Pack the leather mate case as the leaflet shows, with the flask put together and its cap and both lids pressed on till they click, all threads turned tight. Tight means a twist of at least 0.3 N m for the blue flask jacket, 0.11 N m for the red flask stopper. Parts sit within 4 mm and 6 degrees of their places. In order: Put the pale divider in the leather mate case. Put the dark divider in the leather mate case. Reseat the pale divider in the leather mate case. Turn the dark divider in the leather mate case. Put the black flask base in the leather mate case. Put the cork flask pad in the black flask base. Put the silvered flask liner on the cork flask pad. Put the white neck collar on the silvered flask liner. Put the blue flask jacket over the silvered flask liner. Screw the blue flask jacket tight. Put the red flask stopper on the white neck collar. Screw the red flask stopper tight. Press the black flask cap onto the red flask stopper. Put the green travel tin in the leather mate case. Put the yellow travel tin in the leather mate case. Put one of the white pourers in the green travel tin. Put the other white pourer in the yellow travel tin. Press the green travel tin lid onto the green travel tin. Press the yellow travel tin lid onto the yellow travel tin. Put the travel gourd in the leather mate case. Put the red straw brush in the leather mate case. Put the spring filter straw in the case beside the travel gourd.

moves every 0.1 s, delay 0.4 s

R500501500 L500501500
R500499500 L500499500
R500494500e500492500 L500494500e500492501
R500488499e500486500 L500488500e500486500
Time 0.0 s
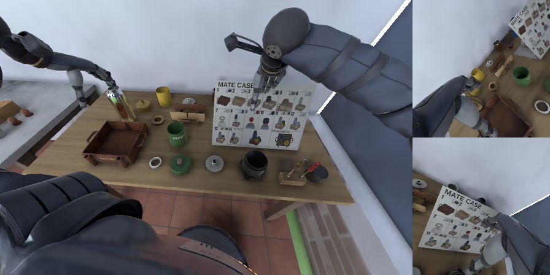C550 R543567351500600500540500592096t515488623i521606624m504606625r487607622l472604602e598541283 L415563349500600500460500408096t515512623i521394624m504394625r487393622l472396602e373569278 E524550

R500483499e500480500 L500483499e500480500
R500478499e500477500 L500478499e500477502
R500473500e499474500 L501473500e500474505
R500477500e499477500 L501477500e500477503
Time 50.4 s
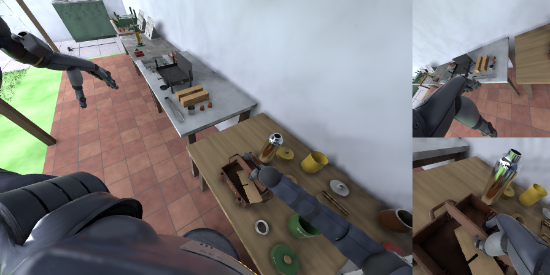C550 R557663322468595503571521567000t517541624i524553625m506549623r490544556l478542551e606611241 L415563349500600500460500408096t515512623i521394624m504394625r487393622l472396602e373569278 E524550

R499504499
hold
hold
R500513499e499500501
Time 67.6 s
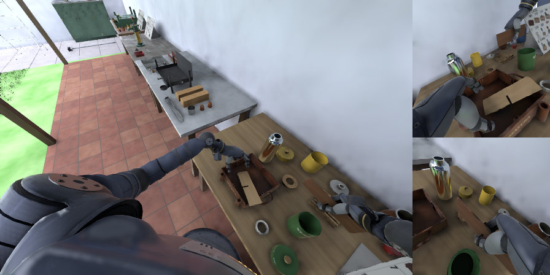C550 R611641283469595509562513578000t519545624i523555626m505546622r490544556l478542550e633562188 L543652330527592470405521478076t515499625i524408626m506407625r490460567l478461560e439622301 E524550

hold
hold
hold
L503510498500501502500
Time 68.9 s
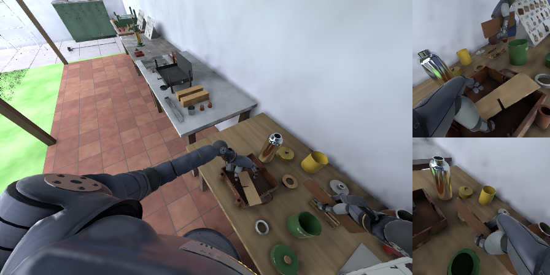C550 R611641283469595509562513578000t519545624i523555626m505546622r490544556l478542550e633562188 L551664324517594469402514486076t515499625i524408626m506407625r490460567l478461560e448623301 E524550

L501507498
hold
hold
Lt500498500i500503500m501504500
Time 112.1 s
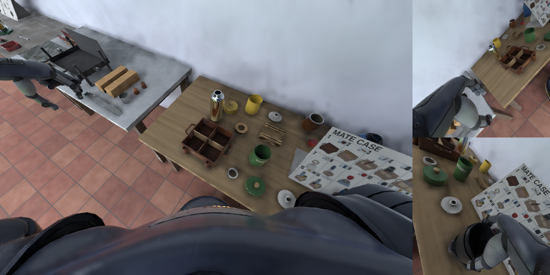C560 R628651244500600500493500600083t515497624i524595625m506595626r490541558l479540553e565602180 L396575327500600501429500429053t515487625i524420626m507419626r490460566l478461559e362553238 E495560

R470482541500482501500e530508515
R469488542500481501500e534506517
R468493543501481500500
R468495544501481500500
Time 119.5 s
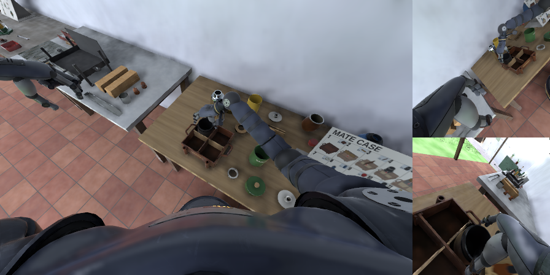C560 R501650359499600502406498533096t515488623i524605624m506605626r490541566l478539560e574615291 L396575327500600501429500429053t515487625i524420626m507419626r490460566l478461559e362553238 E495560

R553498508499501500500t500503500i500500501m500496500l501500500
R552501508t500504501i500498501m500498500e524493492
R552505508t500508501i500496500m500497500r500500498l500501498e522494492
R550512507500500499500t500514501i500493500m500495500r500500497l500500497e520494492
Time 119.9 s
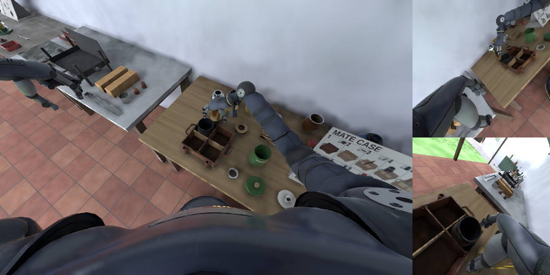C560 R516640361499600502406498533090t515494624i524597625m506601626r490541566l478539560e582611293 L396575327500600501429500429053t515487625i524420626m507419626r490460566l478461559e363553238 E495560

R546521507t500511501r500500497l501500497
R538532506499501499500t500492498i500506499m500502499r500500502l500500502
R528542504m500504500r500500502l500500502
R517542503r500500502
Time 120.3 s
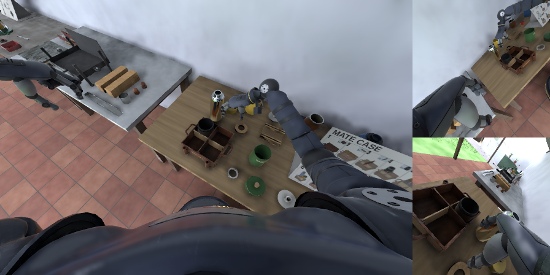C560 R539641365499600501406498534077t515502626i524592626m506596626r490541565l479540558e594608289 L396575327500600501429500429053t515487625i524420626m507419626r490460566l478461559e362553238 E495560

R507534501r500500501l500500501
R502523500
R500511500t500499500
hold
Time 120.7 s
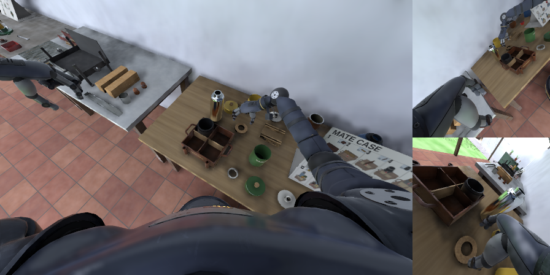C560 R554656367499600500406499534082t515499625i524596625m506597625r490541565l479539559e597608286 L396575327500600501429500429053t515487625i524420626m507419626r490460566l478461559e362553238 E495560

hold
hold
R500510500
R500519500
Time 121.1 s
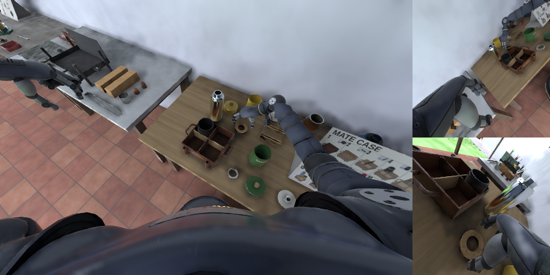C560 R555664367500600500406500534085t515497624i524597625m506597625r490541566l478539559e595610285 L396575327500600501429500429053t515487625i524420626m507419626r490460566l478461559e362553238 E495560

R499520500
R499516500500499499500
R500510500
R501504501500500500500
R500501500
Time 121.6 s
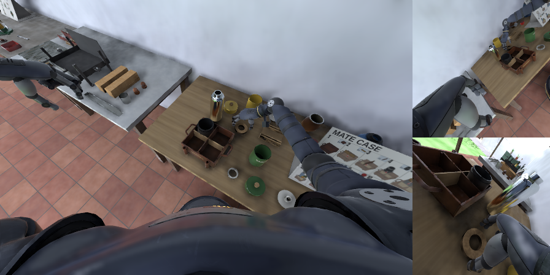C560 R555669367500600500406500535085t515497624i524597625m506597625r490541566l478539559e594611285 L396575327500600501429500429053t515487625i524420626m507419626r490460566l478461559e362553238 E495560

Rt500505500i500494500m500496500
Rm500495500
Rt500505500i500494500
Rt500505500i500494500m500495500
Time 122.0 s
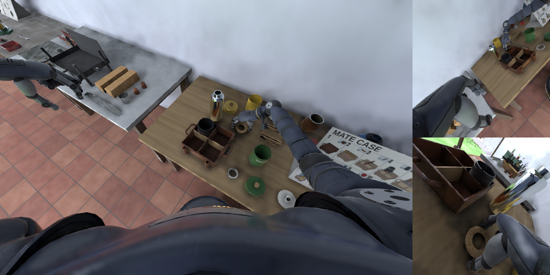C560 R555672367500600500406500534085t515497624i524597625m506597625r490541566l478539559e592611286 L396576327500600501429500429053t515487625i524420626m507419626r490460566l478461559e362553238 E495560

Rt500505500i500494500m500495500
Rt500505500i500494500m500495500
Rt500499500i500499500m500495500
Rt500504500i500498500m500499499
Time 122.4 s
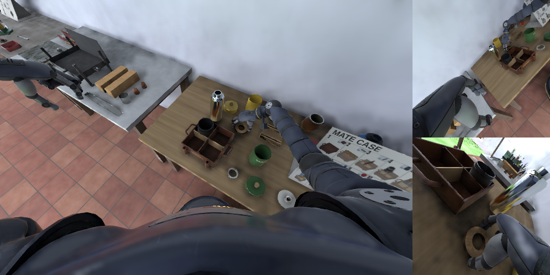C560 R554672367500600500406500534074t515502624i524590625m506592625r490541566l478539559e592611286 L396576327500600501429500429053t515487625i524420626m507419626r490460566l478461559e362553238 E495560

Rt500511500i500496500m500498499r500500498l501500498
Rt501517500i499493500m500495499r500500497
Rt501516500i499492500m500493500l501500497
Rt501516499i499490500m500492499r500500497
Rr500500497l500500498
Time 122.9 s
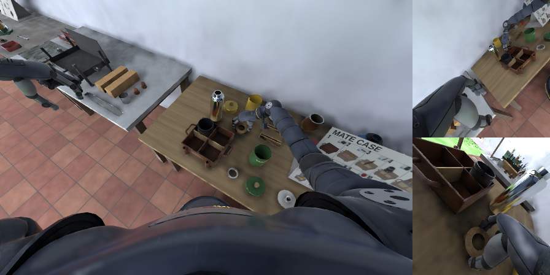C560 R555672367500600500406500534069t515503624i524586625m506588625r490541566l478539559e592611286 L396575327500600501429500429053t515487625i524420626m507419626r490460566l478461559e362553238 E495560

Rr500500497l500500498
Rm500493500r500500497l500501498
R500499500
R500488500r500501497l500501498
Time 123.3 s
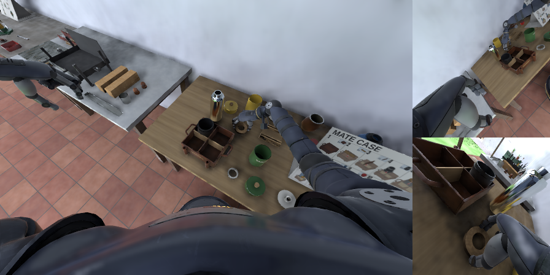C560 R555672367500600500406500534066t515506624i524586625m506588625r490540562l479539556e592611286 L396575327500600501429500429053t515487625i524420626m507419626r490460566l478461559e362553238 E495560

R499474500
R493462499
R486455498r499501499l500501498
R477455496
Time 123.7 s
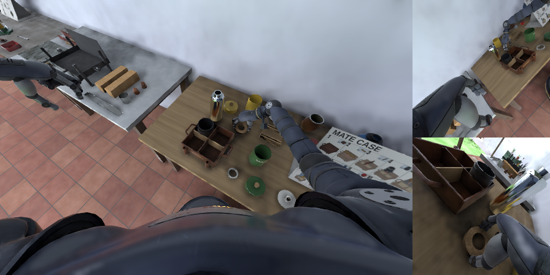C560 R554671367500600500406500534066t515506624i524586625m506587625r490540559l479540554e592611286 L396576327500600501429500429053t515487625i524420626m507419626r490460566l478461559e362553238 E495560

R468460495
R460468494i499491500m501493499r500501499
R455475493500499500500
R451481492
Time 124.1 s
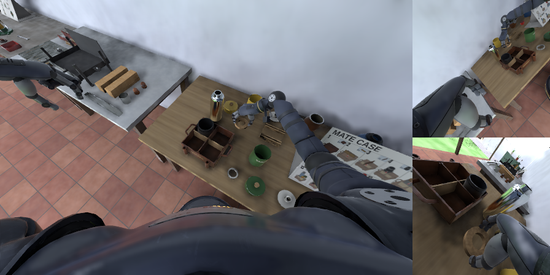C560 R550653366500600500406500534066t515506624i524586625m506587625r490542557l478541551e596608286 L396575327500600501429500429053t515487625i524420626m507419626r490460566l478461559e362553238 E495560

R449485491
R449488492
R450492492500499500500
R453505493
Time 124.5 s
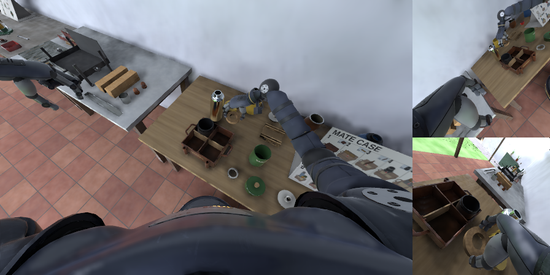C560 R535641364501600500406500533066t515506624i524586625m506587625r490543556l478542551e593608290 L396576327500600501429500429053t515487625i524420626m507419626r490460566l478461559e362553238 E495560

R459518494
R475525496
R491525498500500501500
R499517499
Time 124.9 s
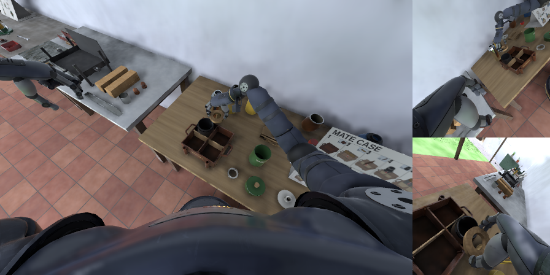C560 R513635360501600500405501533066t515506624i524586625m506587625r490543556l478542551e582609295 L396575327500600501429500429053t515487625i524420626m507419626r490460566l478461559e362553238 E495560

hold
hold
hold
R501502501496500502500
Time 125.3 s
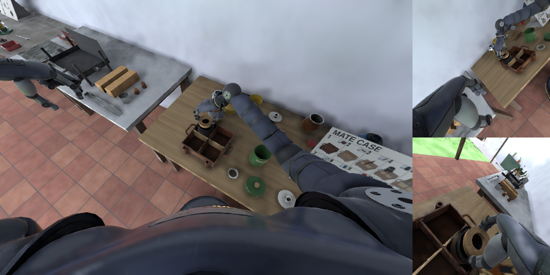C560 R501645358501600500405501532066t515506624i524586625m506587625r490543556l478542551e574613294 L396576327500600501429500429053t515487625i524420626m507419626r490460566l478461559e363553238 E495560

R502503501492500503500
R502503501494500502500
R501504501
R500504502
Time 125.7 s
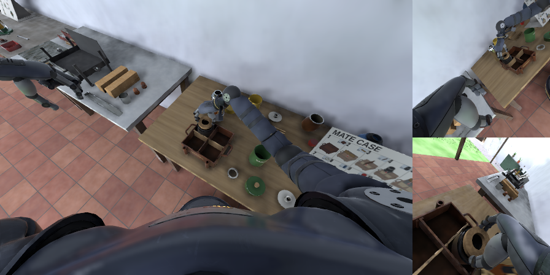C560 R501645358500600499405500532066t515506624i524586625m506587625r490543556l478542551e574613294 L396576327500600501429500429053t515487625i524420626m507419626r490460566l478461559e363553238 E495560

R500502502
R501501502502500500500
R501502501504500499500
R500503499505500498500
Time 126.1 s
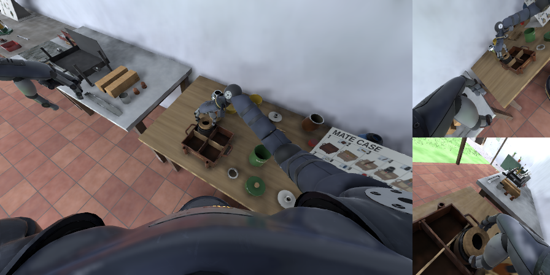C560 R501646359497600492405500532066t515506624i524586625m506587625r490543556l478542551e573612295 L396576327500600501429500429053t515487625i524420626m507419626r490460566l478461559e362553238 E495560

R499502498505500498500
hold
R500501499
hold
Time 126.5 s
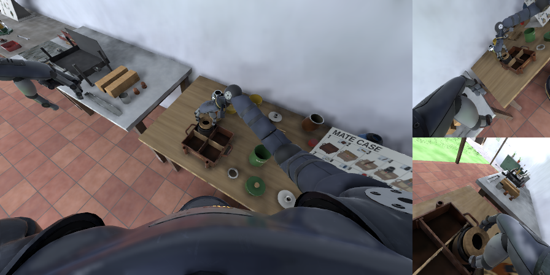C560 R501647360498600495405500532066t515506624i524586625m506587625r490543556l478542551e573612295 L396576327500600501429500429053t515487625i524420626m507419626r490460566l478461559e362553238 E495560

hold
Rt501512500i499493500m500495500
Rt500504500i500498500m500498500
Rt500499500i500501500m500501500
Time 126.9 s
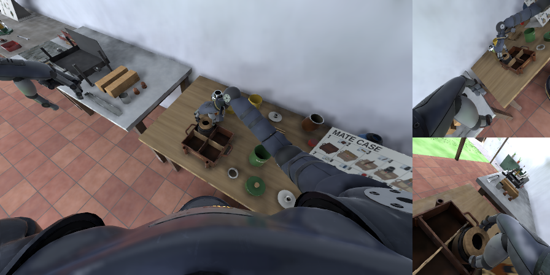C560 R501647359500600500405500532066t515506624i524586625m506587625r490543556l478542551e574613294 L396576327500600501429500429053t515487625i524420626m507419626r490460566l478461559e362553238 E495560

Rt500498500i500502500m500502500
Rt500497500i500503500m500503500
Rt500496500i500504500m500504500
Rt500493500i500509500m500507500r500500503l500499504
Rr500499504l500499503
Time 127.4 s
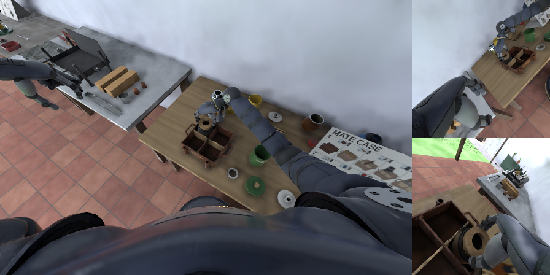C560 R501647359500600500405500532068t515504624i524587625m506588626r490543556l478542551e574613294 L396576327500600501429500429053t515487625i524420626m507419626r490460566l478461559e362553238 E495560

Rt500497500r500498507l501498505
Rr500499504l500500503
Rr500501503l500500503
Rr500500502l500500502
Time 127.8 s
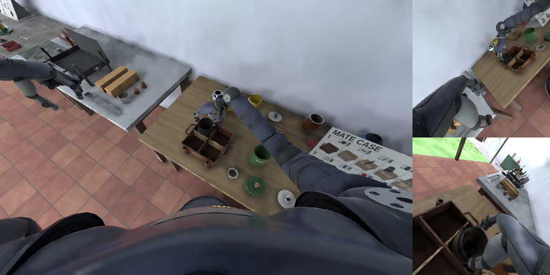C560 R501647359500600500405500532082t515498624i524595626m506595626r490542558l478541553e574613294 L396576327500600501429500429053t515487625i524420626m507419626r490460566l478461559e362553238 E495560

Rr500500502
Rl501500501
Rr500499501l501500501
R500499500t500498500i500502500m500503500r500499501
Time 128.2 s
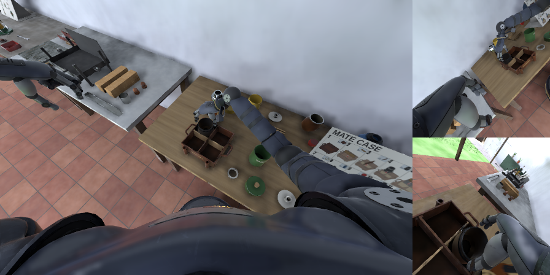C560 R501647359500600500405500532086t515496624i524597625m506597626r490542563l478540557e574613294 L396576327500600501429500429053t515487625i524420626m507419626r490460566l478461559e362553238 E495560

R501488500r500499501l500499501
R502475503
R508467516
R515465529
R519467537500501500500
R521470540
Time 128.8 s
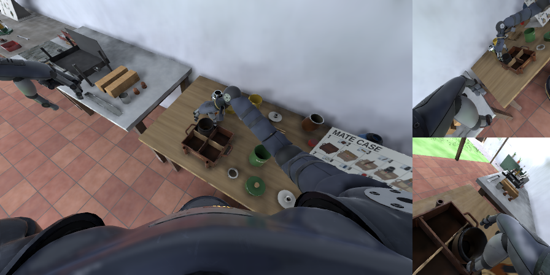C560 R501645359500600500405500532089t515495624i524599625m506599626r490540565l479539559e574612294 L396576327500600501429500429053t515487625i524420626m507419626r490460566l478461559e362553238 E495560

R521472541
R520473539500501499500
R516478531
R511484523
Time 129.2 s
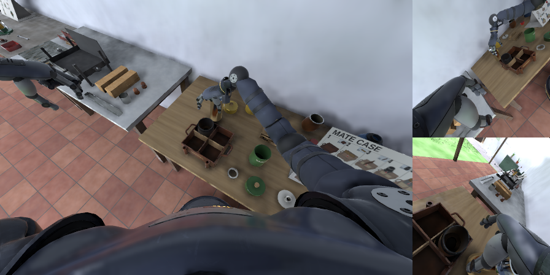C560 R507630370500600500406500533090t515494624i524599625m506599626r490540566l478539559e574604303 L396575327500600501429500429053t515487625i524420626m507419626r490460566l478461559e362553238 E495560

R506492512
hold
hold
R501513500501501501500
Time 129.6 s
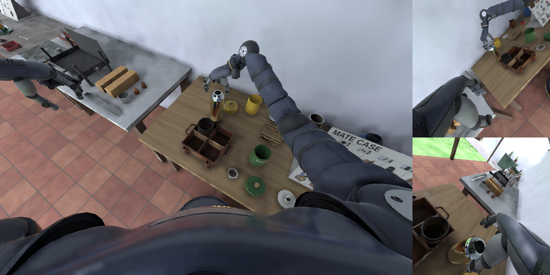C560 R516617387500600499406501534090t515494624i524599625m506599626r490540566l478539559e571589315 L396576327500600501429500429053t515487625i524420626m507419626r490460566l478461559e362553238 E495560

R501526500
R501534499
R500534500
R500529500
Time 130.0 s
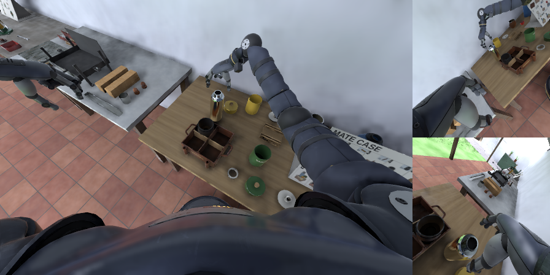C560 R517616389501600500406501534090t515494624i524599625m506599626r490540566l478539559e571588315 L396576327500600501429500429053t515487625i524420626m507419626r490460566l478461559e362553238 E495560

R500521500
R500511500
hold
hold
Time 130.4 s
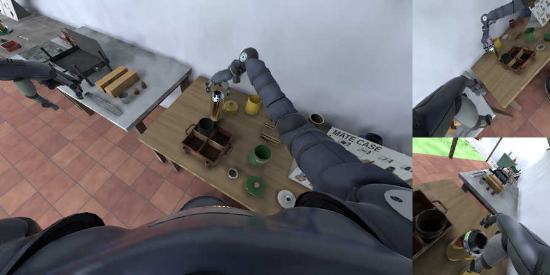C560 R517628389500600500406500534090t515494624i524599625m506599626r490540566l478539559e570593312 L396575327500600501429500429053t515487625i524420626m507419626r490460566l478461559e362553238 E495560

Rt500505500i500496500m500496500
Rt500506500i500495500
R500502500t500505500i500496500m500496500
Rt500505500i500495500m500496500
Rt500506500i500495500m500495500
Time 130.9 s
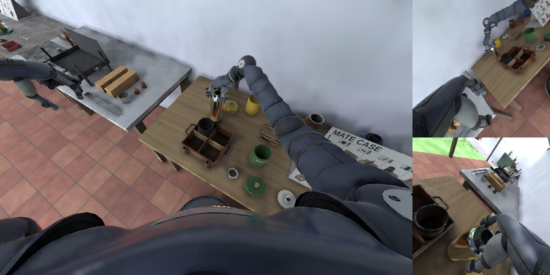C560 R517634389500600500406500534090t515494624i524599625m506599626r490540566l478539559e569595311 L396575327500600501429500429053t515487625i524420626m507419626r490460566l478461559e362553238 E495560

Rt500506500i500495500m500495500
Rt500505500i500495500m500495500
Rt500500501i499500500m500495500
Rm500495500
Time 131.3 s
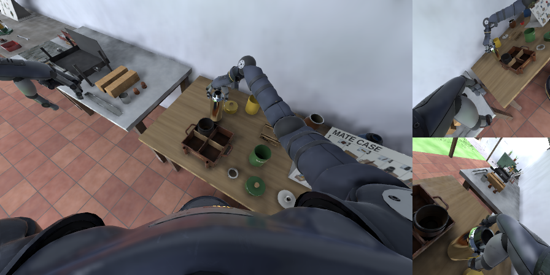C560 R517634389500600500406500534076t515502624i524592625m506593626r490540566l478539559e569595311 L396576327500600501429500429053t515487625i524420626m507419626r490460566l478461559e362553238 E495560

Rt500507500i500497500m500498499
Rt501520499i500491500m500494499r500501498l500501498
Rt502530496i499486500m500488498r500500497l501500497
Rt502531496i499484500m500486498r500500497l501501497
Rm500485498r500500497l501501498
Ri499483499r500500497l500500498
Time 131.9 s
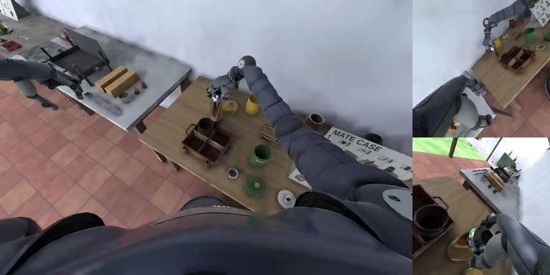C560 R517634389500600500406500534068t515506625i524589625m506588625r490540565l478539559e569595311 L396576327500600501429500429053t515487625i524420626m507419626r490460566l478461559e362553238 E495560

Rr500500497l500500498
Rr500500497l500500498
R500499499
R500489499r500501498l500501498
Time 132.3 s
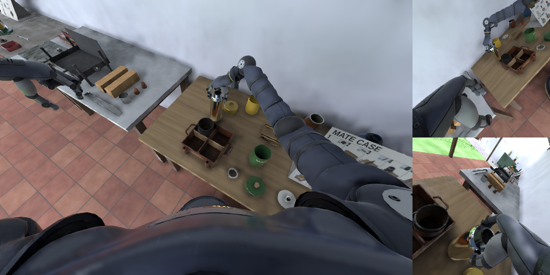C560 R517634389500600500406500534066t515507625i524589626m506588625r490540562l479540556e569595311 L396575327500600501429500429053t515487625i524420626m507419626r490460566l478461559e362553238 E495560

R500476499
R498462497 L500501499
R496454493r499501499l500501499
R494453487
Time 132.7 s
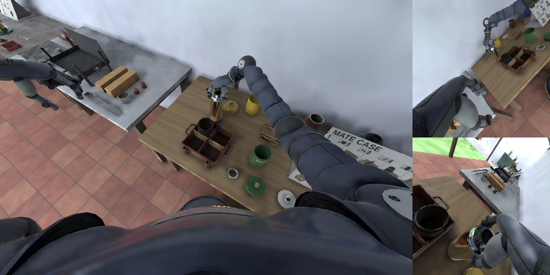C560 R517633389500600500406500534066t515507625i524589625m506588625r490540559l479540553e569595311 L396576327500600501429500429053t515487625i524420626m507419626r490460566l478461559e362553238 E495560

R491456481
R487462473500499500500r500501499
R484469467
R481477462
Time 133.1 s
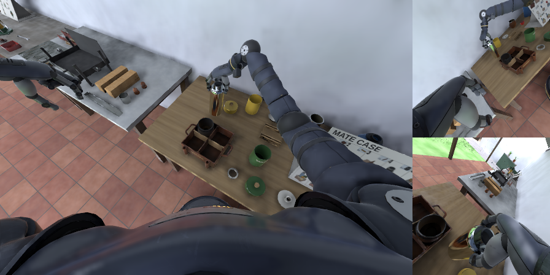C560 R516617387500600501406500534066t515507625i524589625m506588625r490542557l478542552e571592313 L396576327500600501429500429053t515487625i524420626m507419626r490460566l478461559e362553238 E495560

R480486460500499500500
R481501462
R484515467499499501500
R490522480
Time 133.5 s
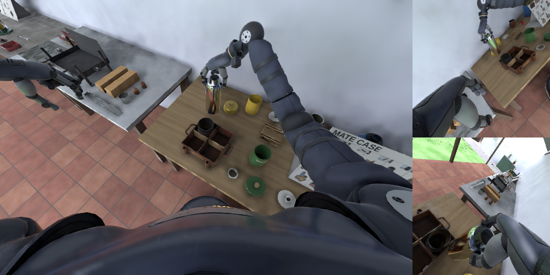C560 R509601375500600501406499534066t515507625i524589625m506588625r490542556l478542551e573591313 L396576326500600500429500429053t515487625i524420626m507419626r490460566l478461559e362553238 E495560

R496522493
R500514499
R500505500
hold
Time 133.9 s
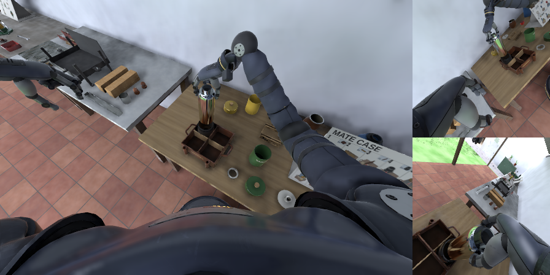C560 R502603359499600501405499533066t515507625i524589625m506588625r490542556l478542551e574597309 L396576327500600501429500429053t515487625i524420626m507419626r490460566l478461559e363553238 E495560

R500500500
R500502500
R501509501500500499500
R501518501
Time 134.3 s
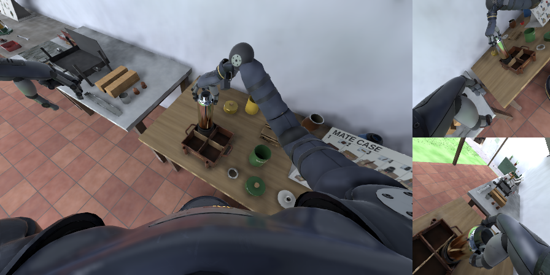C560 R501608359499600501405499533066t515507625i524588625m506588625r490542556l478542551e574601306 L396576327500600501429500429053t515487625i524420626m507419626r490460566l478461559e362553238 E495560

R500526501t503530495i498484499
R500530500
R500529499
R500525500500500500500
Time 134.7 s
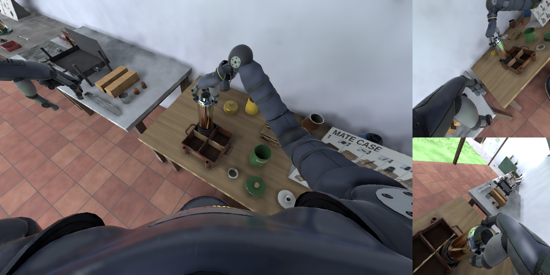C560 R501612359500600501405500533066t515507625i524588625m506588625r490542556l478542551e574602305 L396576327500600501429500429053t515487625i524420626m507419626r490460566l478461559e362553238 E495560

R500519500
R500513499
R500507499
hold
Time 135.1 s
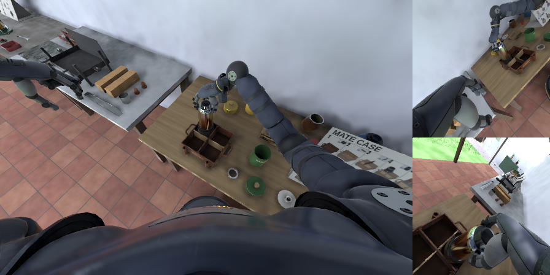C560 R501623359500600500405500533066t516507624i523589625m506588625r490542556l478542551e575605302 L396576327500600501429500429053t515487625i524420626m507419626r490460566l478461559e362553238 E495560

R501500500
hold
hold
hold
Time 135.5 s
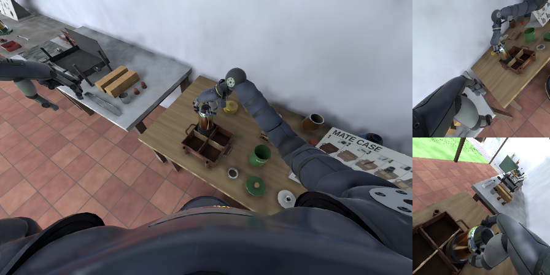C560 R501627359500600501405500532066t516507624i523589625m506588625r490542556l478542551e575607300 L396576327500600501429500429053t515487625i524420626m507419626r490460566l478461559e362553238 E495560

R500501500t500515499i499492500m500493499
Rt501500500i500499500m500499500
Rt500499500i500502500m500502500
Rt500498500i500503500m500503500
Rt500498500i500504500m500504500
Rt500492500i500507500m500507500r500499502l500499501
Rt499490500i500507501m500509500r500499504l500500503
Ri500505500m500506500l500499503
